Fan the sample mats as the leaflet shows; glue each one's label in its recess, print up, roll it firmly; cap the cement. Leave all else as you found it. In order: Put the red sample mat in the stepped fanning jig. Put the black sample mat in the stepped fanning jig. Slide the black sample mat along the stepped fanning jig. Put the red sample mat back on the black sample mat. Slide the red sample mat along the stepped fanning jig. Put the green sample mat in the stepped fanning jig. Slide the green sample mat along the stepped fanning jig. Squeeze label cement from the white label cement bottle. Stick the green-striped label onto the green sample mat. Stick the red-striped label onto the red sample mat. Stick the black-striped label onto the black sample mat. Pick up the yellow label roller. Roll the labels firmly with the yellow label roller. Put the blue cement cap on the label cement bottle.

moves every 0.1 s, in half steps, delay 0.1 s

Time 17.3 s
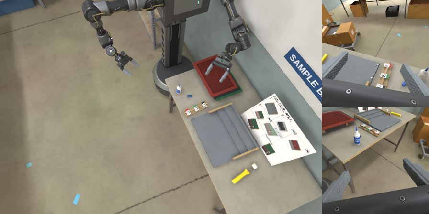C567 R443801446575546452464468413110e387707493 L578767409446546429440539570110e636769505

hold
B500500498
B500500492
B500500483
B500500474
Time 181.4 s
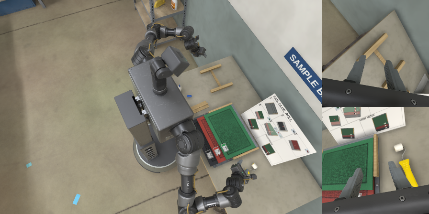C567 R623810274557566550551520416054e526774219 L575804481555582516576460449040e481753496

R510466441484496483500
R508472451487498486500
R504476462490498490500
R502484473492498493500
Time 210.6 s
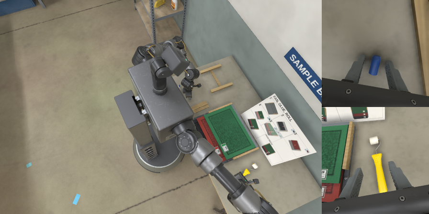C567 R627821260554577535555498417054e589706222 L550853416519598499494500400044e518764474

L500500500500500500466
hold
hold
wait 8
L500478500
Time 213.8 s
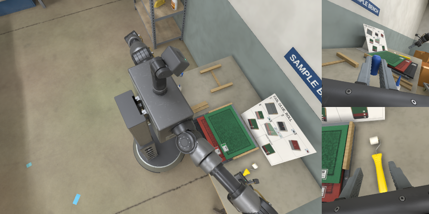C567 R627821260554577535555498417054e589706222 L533814446583485447446499416017e442763487

hold
L500502498500500500500
hold
L498502498
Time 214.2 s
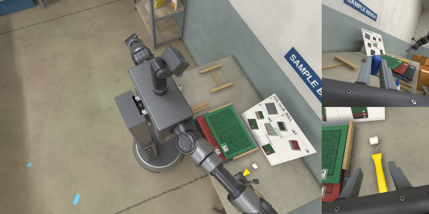C567 R627821259554577535555498417054e589706222 L532814446582481446446500416017e443767484

L497500484
L493500467
L491498451500500498500
L490498445e505506497
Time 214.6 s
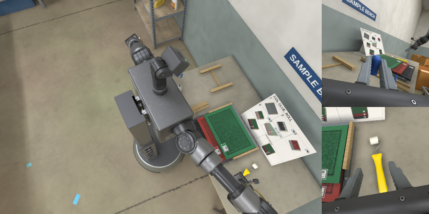C567 R627821260554577535555498417054e589706222 L532814442582481447446500416017e443767484

L490498443
L490498445
L491500449500502500500
L493500459
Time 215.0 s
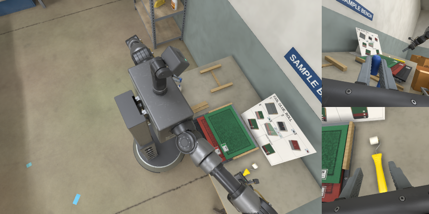C567 R627821260554577535555498417054e588706222 L529814430582480446445500416017e443769483

L495500475
L498500490
L500510498
L500522502
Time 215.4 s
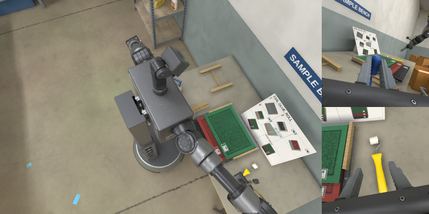C567 R627821260554577535555498417054e588706222 L529814427582481446445500417017e444770482

L500528500
L500530500
L500528500
L500524500
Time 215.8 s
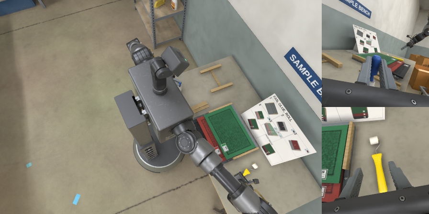C567 R627821260554577535555498417054e589706222 L529819427582480446445500417017e444773480

L500520500
L500518500
L500518500
L498522500
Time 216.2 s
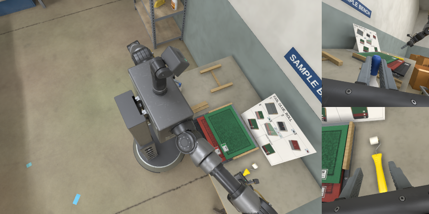C567 R627821260554577535555498417054e589706222 L529822427582479446445501417017e445776478

hold
hold
hold
L498512502
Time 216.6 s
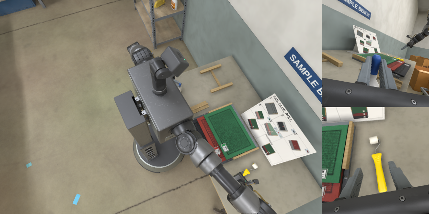C567 R627821259554576535555499417054e588706221 L529823427581477446445501416017e445778476

L498506500
L498500500501500506500
L498496500
L498494502
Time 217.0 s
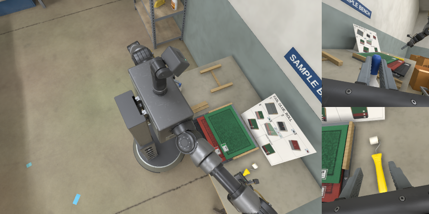C567 R627821260554577535555498417054e588706222 L529823427582479446445500416017e445777477

hold
hold
hold
L500504500
L500506500500500500527
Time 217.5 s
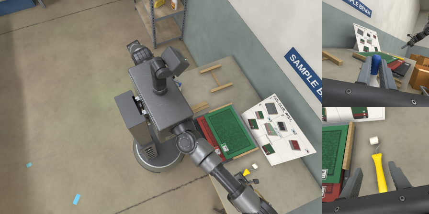C567 R627821260554577535555498417054e589706222 L529822427582480446445500416017e444776478

L500506498
hold
hold
hold
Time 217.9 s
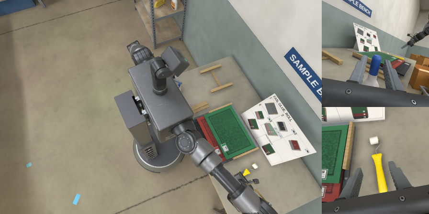C567 R627821260554577535555498417054e589706222 L529823427582480446445500416044e445776478

hold
hold
hold
L479500515
L457500530
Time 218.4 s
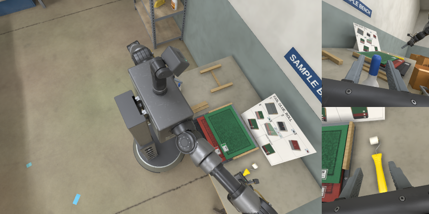C567 R627821260554577535555498417054e589706222 L529823427582480446445500416044e445776478

L437498542503500505500
L432494543509500514500
L434486545521500530500
L437480542530500545500
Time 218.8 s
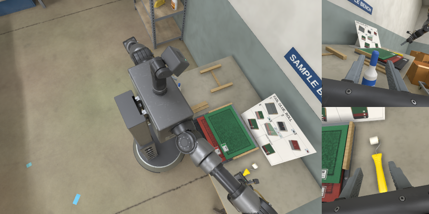C567 R627821260554577535555498417054e589706222 L517822435583488446445500416044e438770481

L441474541534500552500
L442474537534500552500
L451478529530502545500
L461484521524502534500
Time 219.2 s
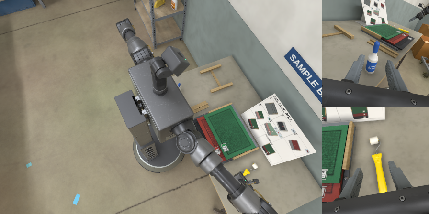C567 R627821260554577535555498417054e588706222 L506818442581527448446500416044e432741493

L478492513512502518500
L491496506504500507500
hold
L500500500500500500500
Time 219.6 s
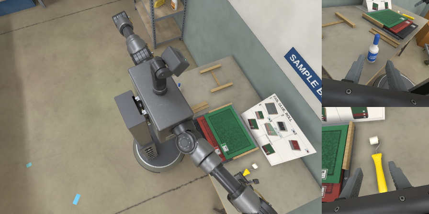C567 R627821260554577535555498417054e588706222 L502816444576541450445500416044e429728495

hold
hold
hold
hold
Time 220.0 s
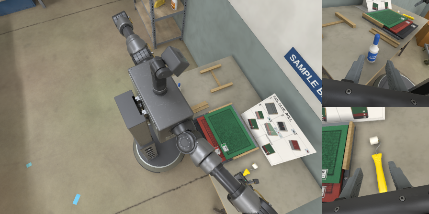C567 R627821260554577535555498417054e589706222 L502816444576541450445500416044e429728495

hold
hold
hold
hold
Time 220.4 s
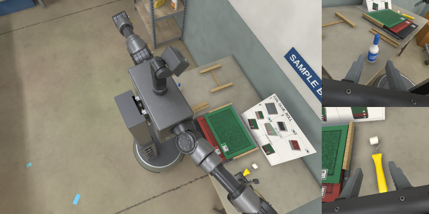C567 R627821260554577535555498417054e589706222 L502816445576541450445500416044e429728495

done
